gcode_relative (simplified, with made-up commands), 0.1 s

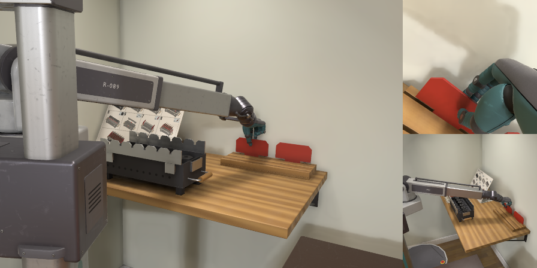R 764 -562 91, 29 -13 -95, 87 -37 32, 13, tips 15 33 122, 24 60 122, 7 61 123, -8 32 78, -18 32 71. Base. Camera -764 -462 427, 98 7 -20, 8 -100 3

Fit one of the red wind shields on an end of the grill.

G91 G1 X0.0 Y0.0 Z0.0 A0.0 B0.0 C0.0 S6.2
M100 (thumb) 0.1 0.9 0.0
M100 (middle) 0.0 -1.9 -0.4
